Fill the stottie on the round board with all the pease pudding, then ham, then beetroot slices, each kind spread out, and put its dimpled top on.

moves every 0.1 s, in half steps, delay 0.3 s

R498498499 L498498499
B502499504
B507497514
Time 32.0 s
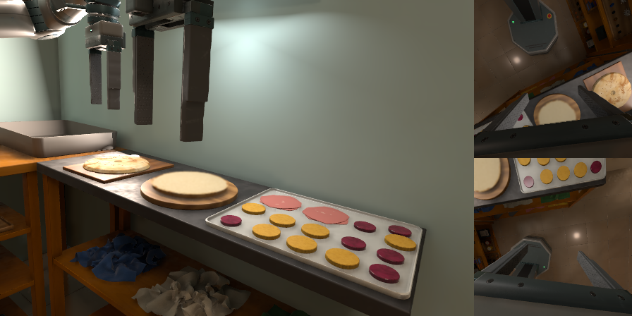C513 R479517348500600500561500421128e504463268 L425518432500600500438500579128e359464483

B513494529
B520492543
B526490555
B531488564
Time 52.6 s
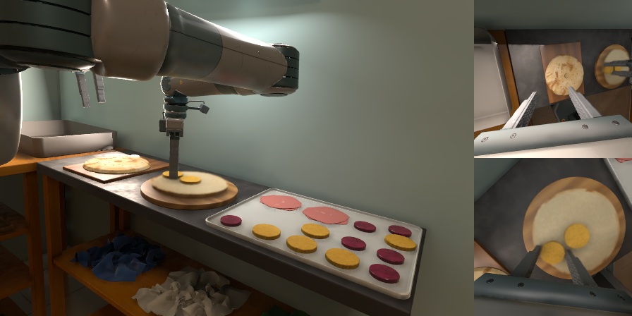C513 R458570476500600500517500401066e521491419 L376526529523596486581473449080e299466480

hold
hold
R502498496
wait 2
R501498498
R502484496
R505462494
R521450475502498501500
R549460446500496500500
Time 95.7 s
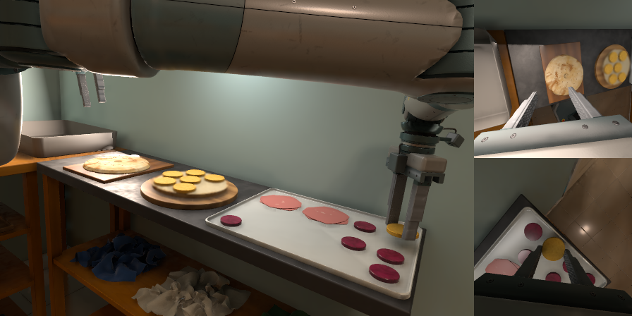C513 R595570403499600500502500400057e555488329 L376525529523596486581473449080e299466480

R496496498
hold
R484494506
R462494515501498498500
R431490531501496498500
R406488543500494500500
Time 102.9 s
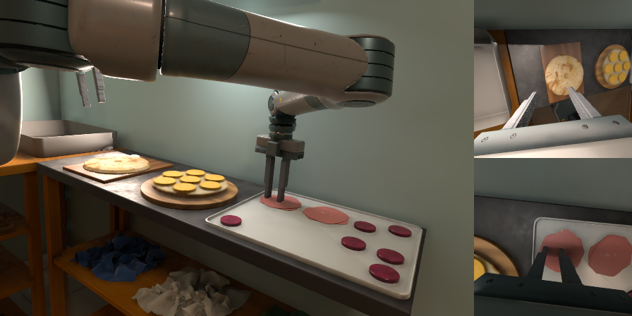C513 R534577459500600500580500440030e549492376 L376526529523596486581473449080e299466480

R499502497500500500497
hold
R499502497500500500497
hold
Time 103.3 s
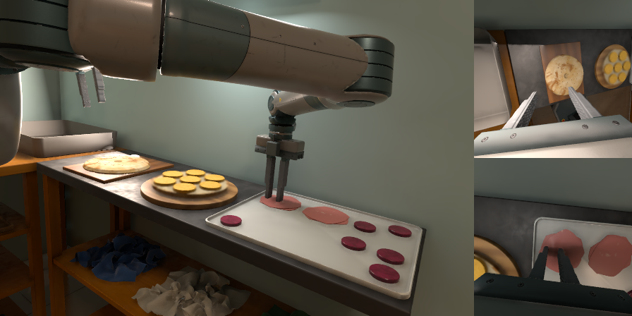C513 R534577459500600500580500440025e549492376 L376526529523596486581473449080e299466480

R499502497500500500497
hold
R499502497500500500497
hold
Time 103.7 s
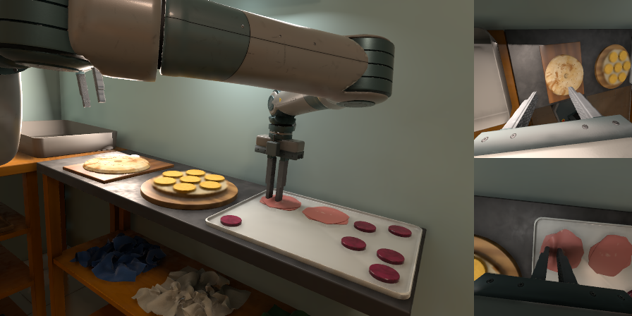C513 R534577459500600500580500440019e549492376 L376526529523596486581473449080e299466480

R499502497500500500497
hold
R499502497500500500497
hold
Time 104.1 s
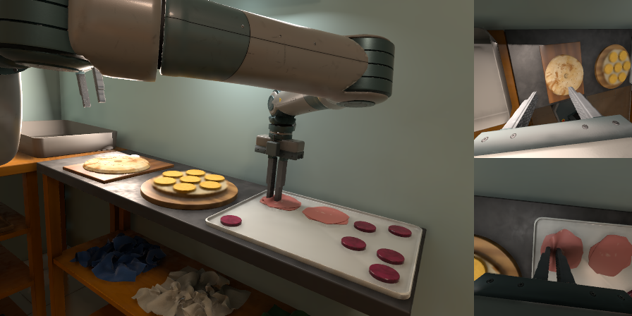C513 R534577459500600500580500440014e549492376 L376526529523596486581473449080e299466480

R501502498500500500497
hold
hold
hold
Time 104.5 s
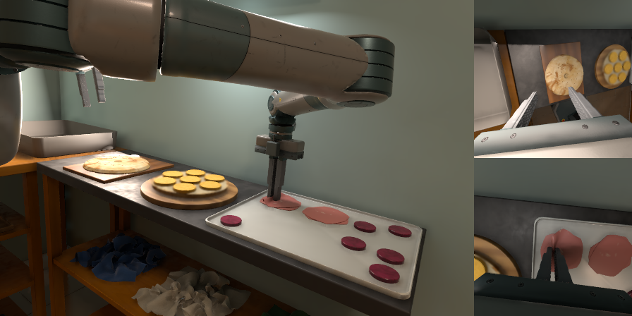C513 R534577459500600500580500440008e549492376 L376525529523596486581473449080e299466480

R499494497
R499478497
R498454499
R498426499
R489410499e500460504
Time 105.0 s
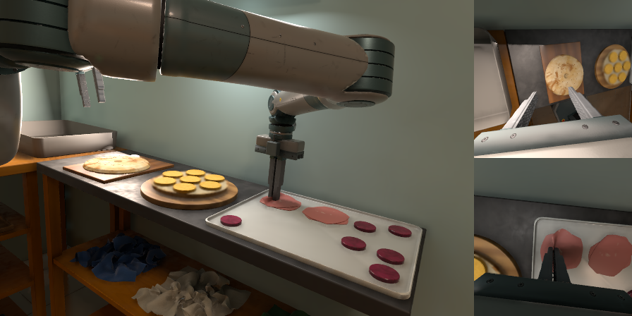C513 R534577459500600500580500440003e549492376 L376525529523596486581473449080e299466480

R475402501e497454510 Le509500504
R454408504
R433420505
R426436506
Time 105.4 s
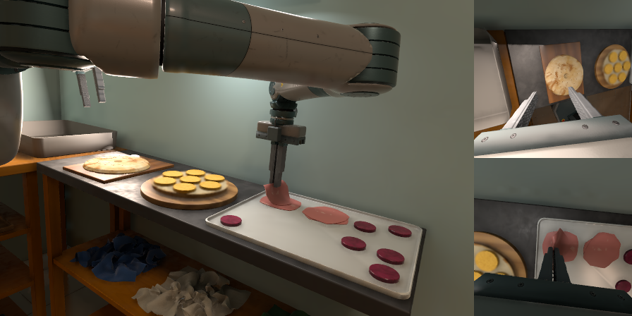C513 R533565459500600500580500440003e549488375 L376525529523596486581473449080e299466480

R431452504
R449468504
R473484500
R489494499
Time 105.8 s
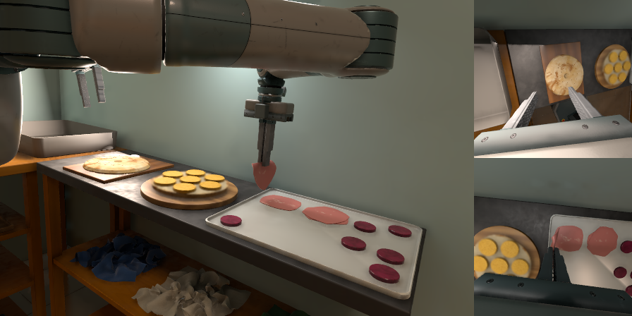C513 R522552460500600500580500440003e548481378 L376526529523596486581473449080e299466480

hold
hold
R499498497
hold
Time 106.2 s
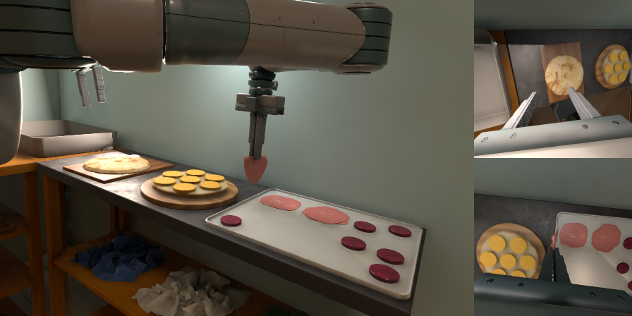C513 R518549461500600500580500440003e547479380 L376526529523596486581473449080e299466480

hold
hold
hold
hold
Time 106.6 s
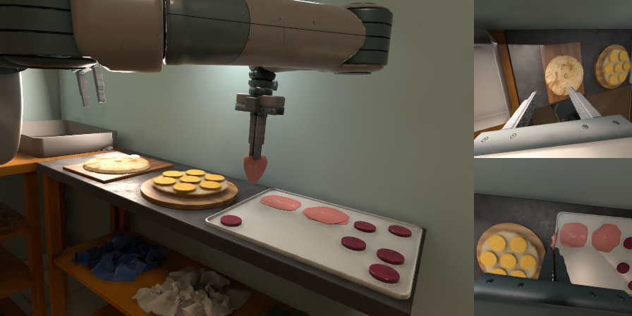C513 R518549461500600500580500440003e547479380 L376525529523596486581473449080e299466480

hold
hold
hold
hold
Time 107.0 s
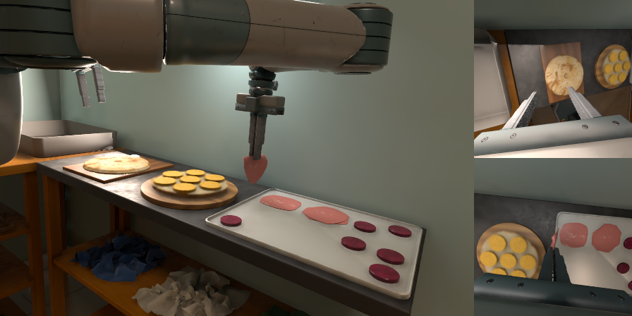C513 R518549461500600500580500440003e547479380 L376526529523596486581473449080e299466480

hold
hold
R470496497
R440494495
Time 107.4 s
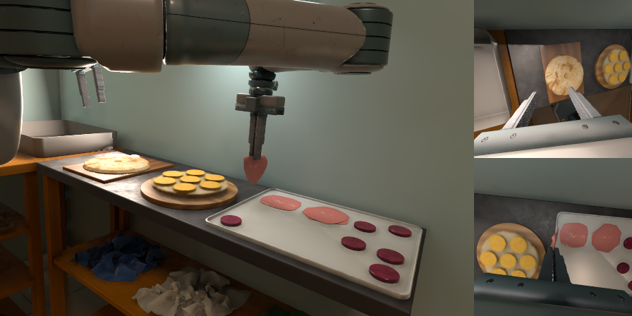C513 R518549461500600500580500440003e547479380 L376526529523596486581473449080e299466480

R402492495
R381492498e473488556
R373500514
R380508533501500503500
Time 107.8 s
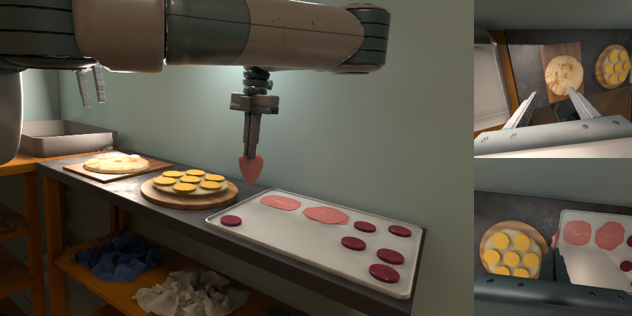C513 R512549460500600500580500440003e547479381 L376525529523596486581473449080e299466480

R407514540505500509500
R433516537510500516500
R457516528516500521500
R466516524519500525500
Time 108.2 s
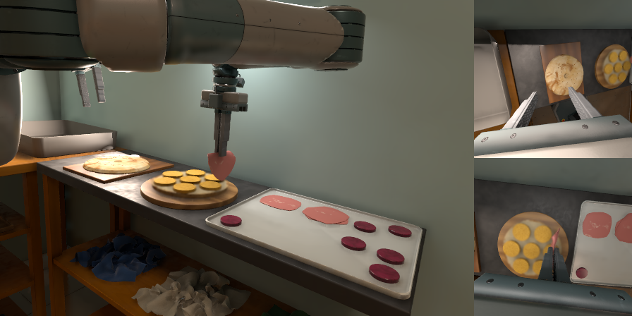C513 R491549463500600500580500440003e542478392 L376526529523596486581473449080e299466480

R470516521520500527500
R470516521520500527500
R470516521520500527500
R470516521523500527500
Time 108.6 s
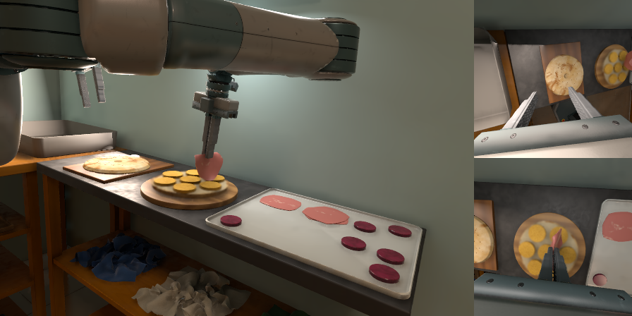C513 R484552468490599508579513440003e541482394 L376526529523596486581473449080e299466480

R473514518523500527500
R478512514521500526500
R483510512520500527500
R484512510520500527500
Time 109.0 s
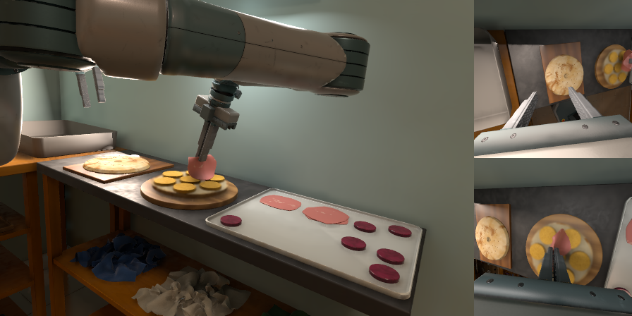C513 R478555473472594521575534443003e544489389 L376526529523596486581473449080e299466480

R487512509520500527500e512538461
R485512508521500526500e511534463
R483514507521500526500
R481518511521500526500
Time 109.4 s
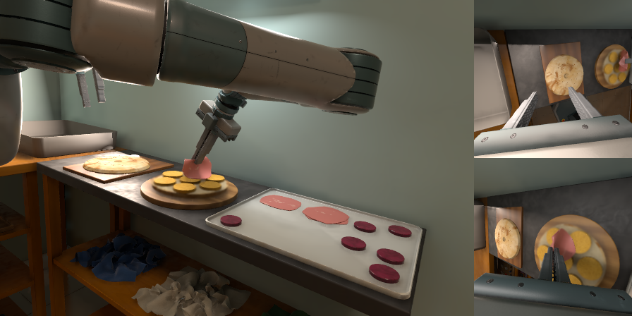C513 R475557475460587530569550448003e546496382 L376526529523596486581473449080e299466480

R481522511517502524500
R482524514515502520500
R484514510511500514500
R487500509505500507527
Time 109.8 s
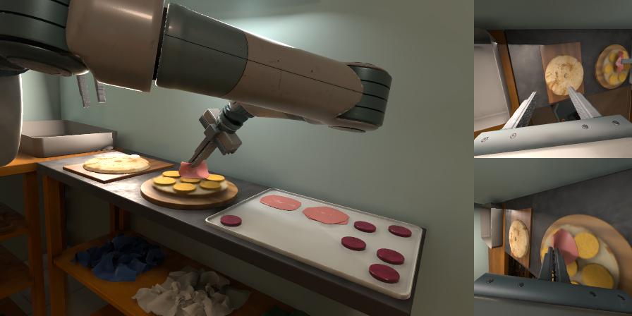C513 R472561477446574541559568456003e548502375 L376526529523596486581473449080e299466480

R488488507
R488484506
R490488502
R495492502
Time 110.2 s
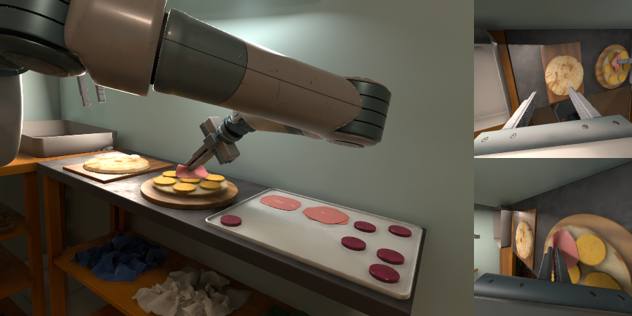C513 R469563479440567545553574459021e548508373 L376525529523596486581473449080e299466480

hold
hold
R499498497
hold
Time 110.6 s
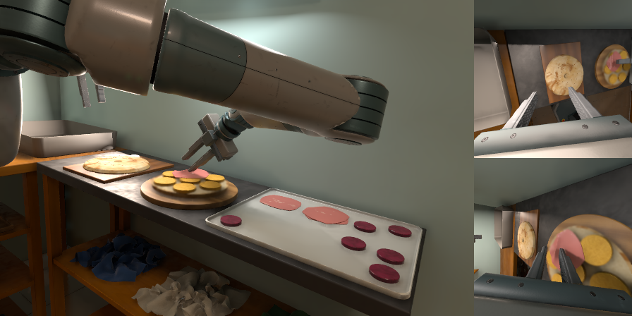C513 R468561480441567545553574459030e548507375 L376526529523596486581473449080e299466480

hold
R499472497
R506448496499500497500
R536442486494500490500
R570460474485500480500
R602482465477500469500e510444494
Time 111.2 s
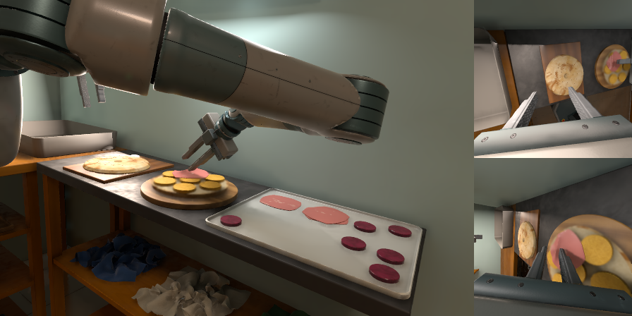C513 R468559480441567545553574459030e548507375 L376526529523596486581473449080e299466480

R617496461473500465500
R622504459471500464500
R623506457471500464500
R624508456472500462500
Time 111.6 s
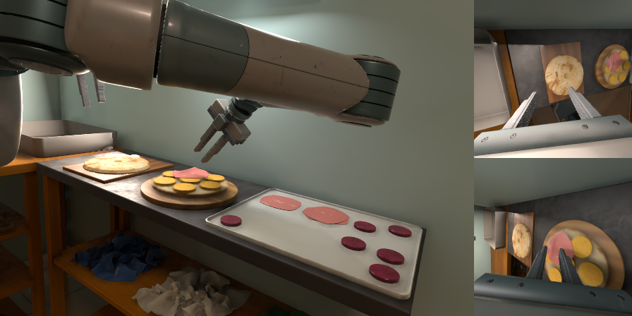C513 R480553476450578538562563453030e549499373 L376525529523596486581473449080e299466480

R624510456472500462500
R621520457472500462500e497474512
R618532457472500462500e494476522
R615552460473500465500
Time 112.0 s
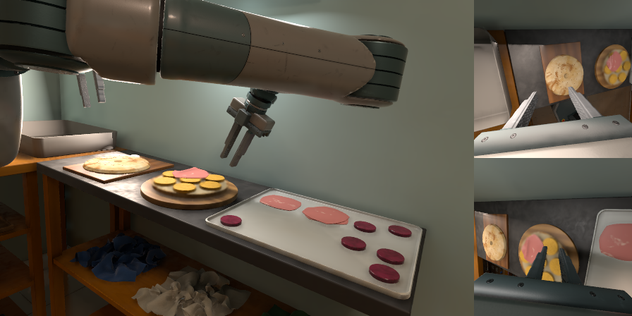C513 R502554469468592524573540445030e550492372 L376526529523596486581473449080e299466480

R610568462475500468500
R593564469480500473500
R570556474485500480500
R539534483491500487500
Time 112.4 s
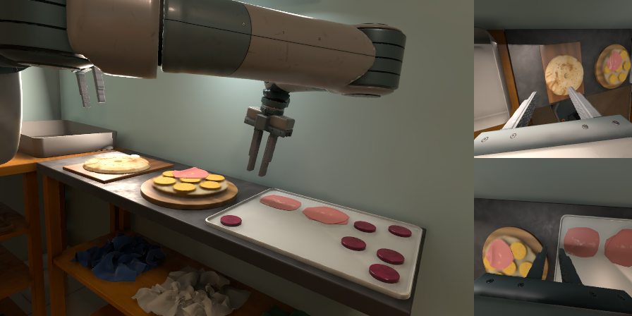C513 R522561462488599509579515440030e550488373 L376526529523596486581473449080e299466480

hold
R504502497
hold
hold
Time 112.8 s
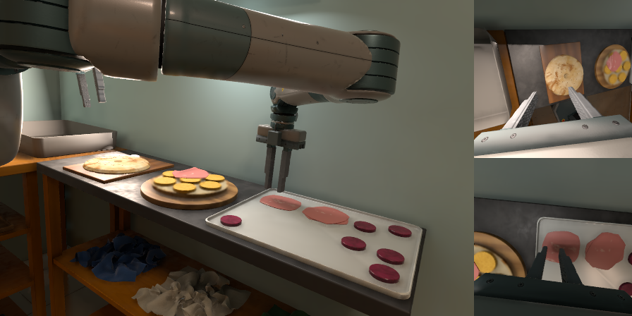C513 R533570459499600500580501439030e549490375 L376525529523596486581473449080e299466480

R500516500
R499534502
R499544502
R499538502
R500522500
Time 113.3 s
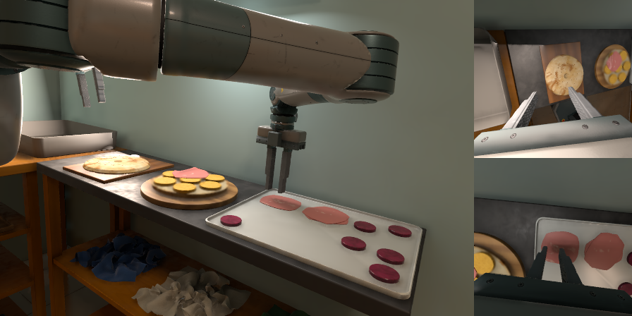C513 R534571459499600500579500439030e549490375 L376525529523596486581473449080e299466480

hold
hold
hold
hold
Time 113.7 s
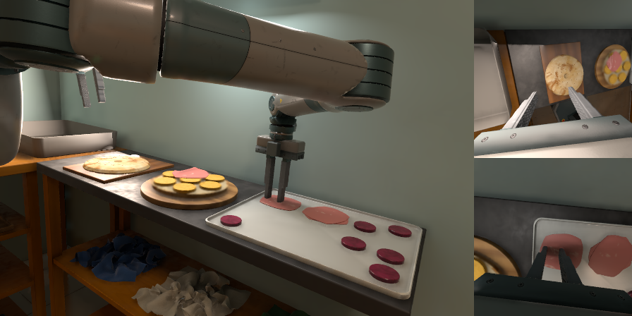C513 R534577459499600500579500439030e549493376 L376526529523596486581473449080e299466480

R499502497500500500497
hold
R499502497500498500497
hold
R499502497500500500497
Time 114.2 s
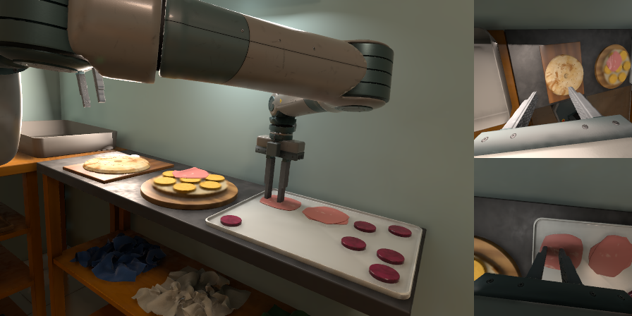C513 R534577459500600500579500439030e549494376 L376526529523596486581473449080e299466480

hold
R499502497500500500497
hold
R499502497500500500497
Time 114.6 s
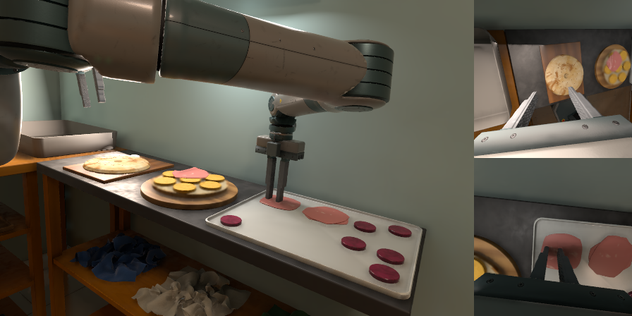C513 R534577459500600500580500440022e549494376 L376526529523596486581473449080e299466480

hold
R499502497500500500497
hold
R499502497500500500497
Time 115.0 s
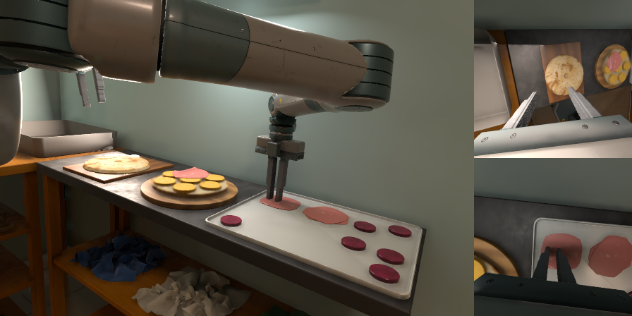C513 R534577459500600500580500440017e549494376 L376525529523596486581473449080e299466480

hold
R499502497500500500497
hold
R499502497500500500497
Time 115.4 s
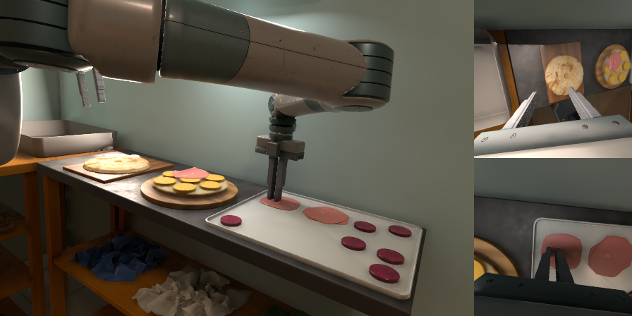C513 R534577459500600500580500440012e549494376 L376525529523596486581473449080e299466480

hold
R499502497500500500497
hold
hold
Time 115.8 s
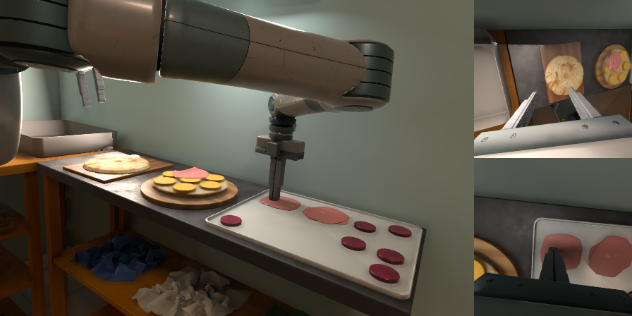C513 R534577459500600500580500440001e549494376 L376525529523596486581473449080e299466480

hold
R499494497
R499480497
R498454499
R498426499
R489408499
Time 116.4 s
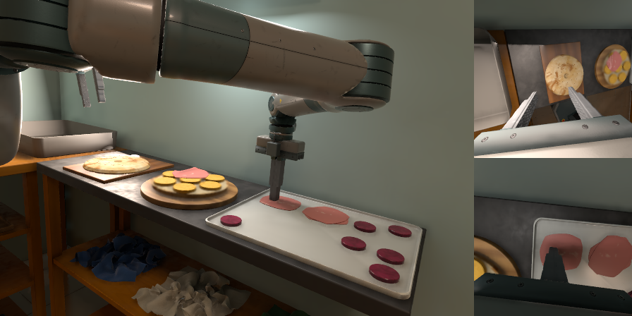C513 R534577459500600500580500440000e549494376 L376526529523596486581473449080e299466480

R475400501e498456508 Le507504503
R452408503
R431420504
R424436505
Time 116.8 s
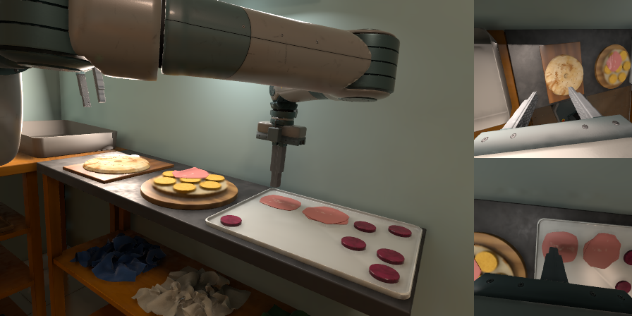C513 R533565459500600500580500440000e549490375 L376525529523596486581473449080e299466480

R431450504
R452466503
R473482500
hold
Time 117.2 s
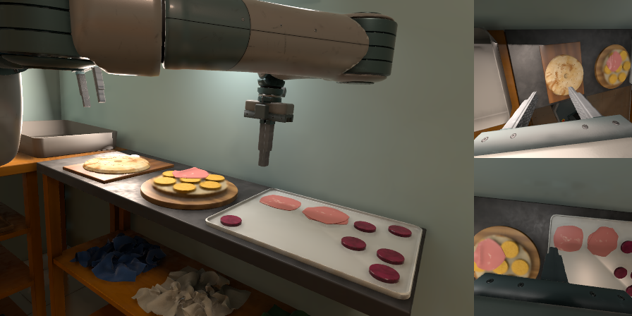C513 R522552460500600500580500440000e548483378 L376525529523596486581473449080e299466480

hold
hold
R503518499
R510538498500500500510
R527562495
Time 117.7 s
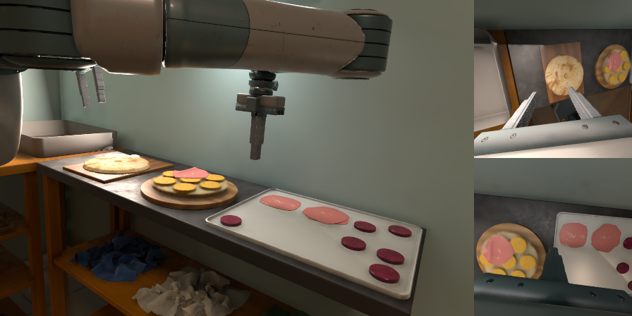C513 R518549461500600500580500440000e547481380 L376526529523596486581473449080e299466480

R546574493500500500514
R560578491
R567572490500500500506
R561556489e504520487
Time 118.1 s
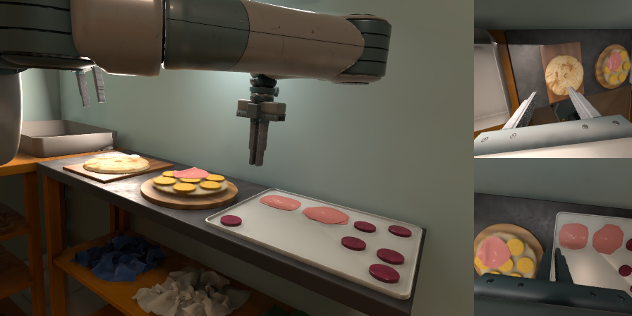C513 R519553461500600500580500440010e548484380 L376526529523596486581473449080e299466480

R548540492
R529522496
hold
hold
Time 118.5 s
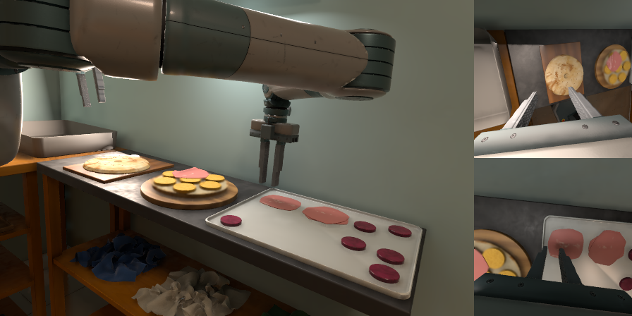C513 R529566460499600499580500440030e549490377 L376525529523596486581473449080e299466480

hold
hold
hold
hold
hold
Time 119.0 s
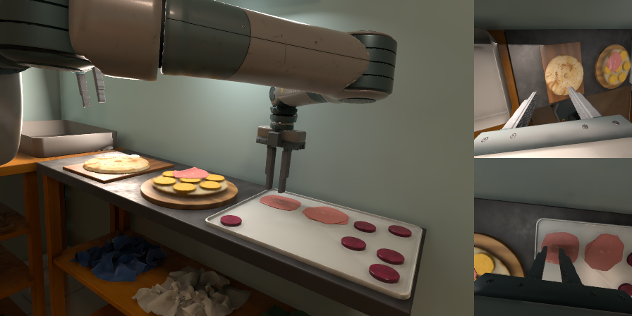C513 R534570459500600499580500440030e549490376 L376526529523596486581473449080e299466480

hold
R503514495
R505530489
R505542489
R503538493
R502522496
hold
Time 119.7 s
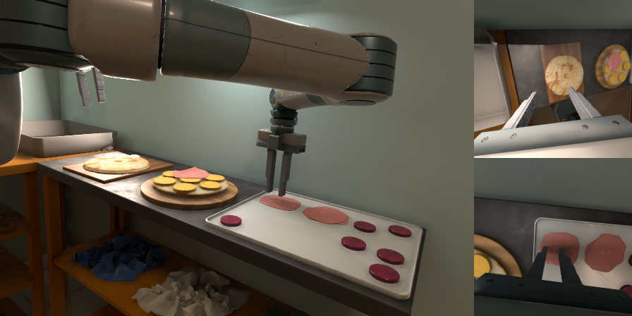C513 R534574458500600499580500440030e549491376 L376526529523596486581473449080e299466480

hold
R498502499
hold
R498502499500500500497
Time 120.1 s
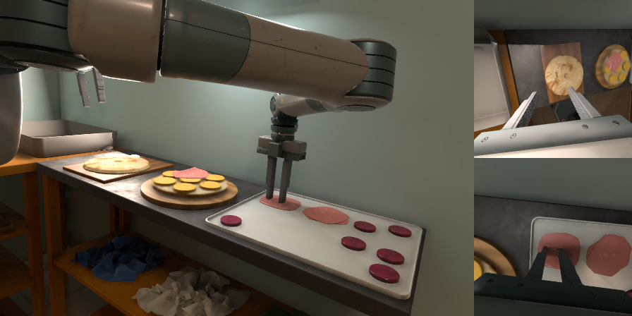C513 R535577458500600500580500440030e549493375 L376525529523596486581473449080e299466480

hold
R499502497500500500497
hold
R499502497500500500497
hold
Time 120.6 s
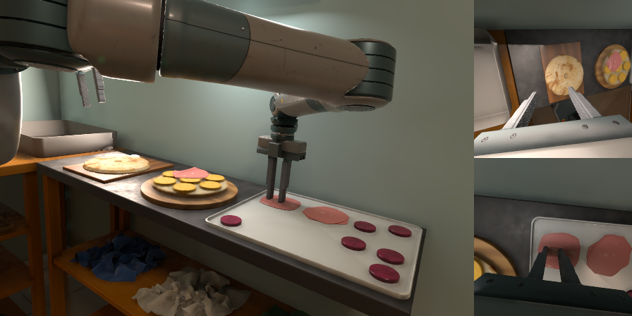C513 R535577458500600500580500440027e549493375 L376525529523596486581473449080e299466480

R499502497500500500497
hold
R499502497500500500497
hold
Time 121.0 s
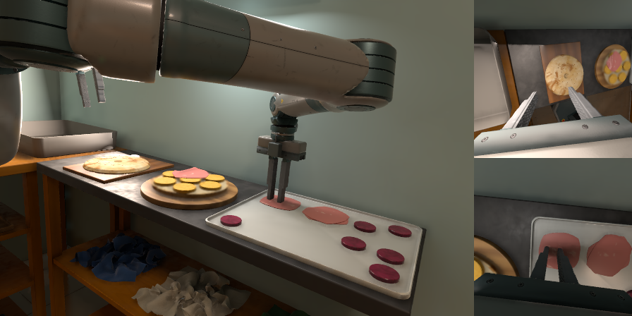C513 R535577458500600500580500440019e549493375 L376526529523596486581473449080e299466480

R499502497500500500497
hold
R499502497500500500497
hold
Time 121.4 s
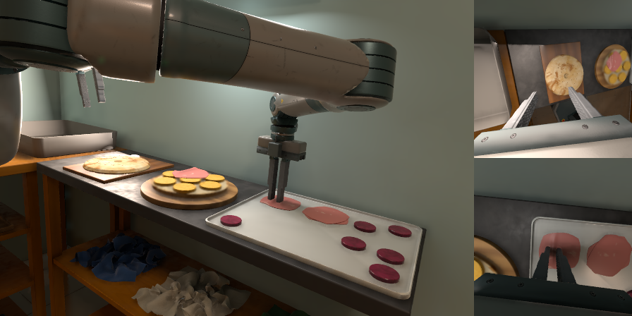C513 R535577458500600500580500440016e549493375 L376526529523596486581473449080e299466480

R500502496500500500497
hold
R500502496500500500497
hold
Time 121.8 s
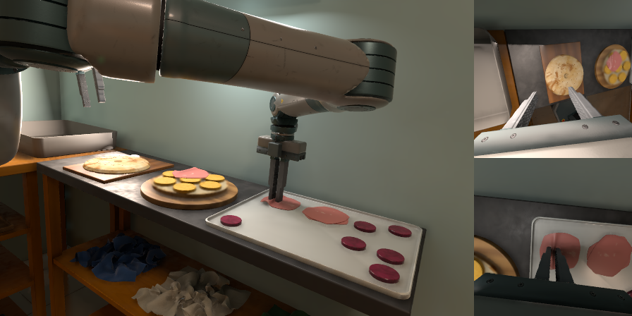C513 R535577458500600500580500440007e549493375 L376525529523596486581473449080e299466480

R499500497
R499486497
R499468497
R499438497498500499507
R496416498
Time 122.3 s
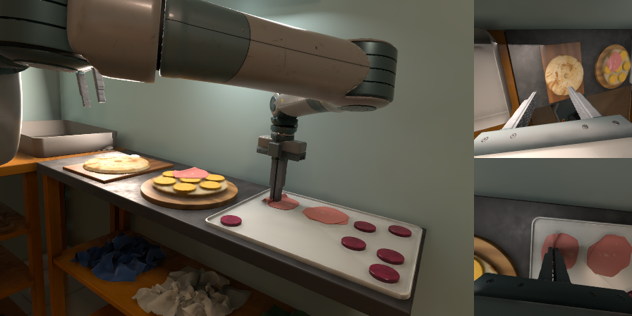C513 R535577458500600501580501440003e549493375 L376526529523596486581473449080e299466480

R482402500
R465402503
R442414505e491460522
R428428507
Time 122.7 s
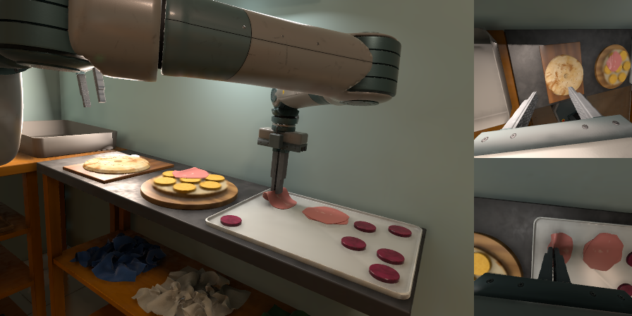C513 R535571458500600500580500440003e550490374 L376526529523596486581473449080e299466480

R426444506
R439458506
R461474503
hold
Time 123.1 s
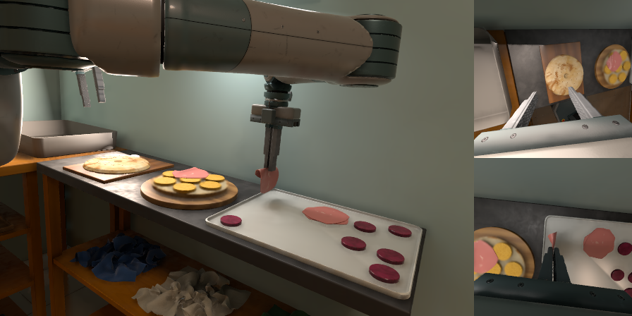C513 R527554459500600500580500440003e549483376 L376526529523596486581473449080e299466480

hold
hold
hold
hold
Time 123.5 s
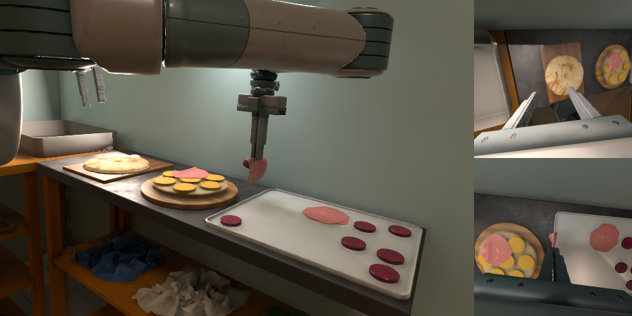C513 R519549460500600499580499440003e548481380 L376526529523596486581473449080e299466480

hold
hold
hold
hold
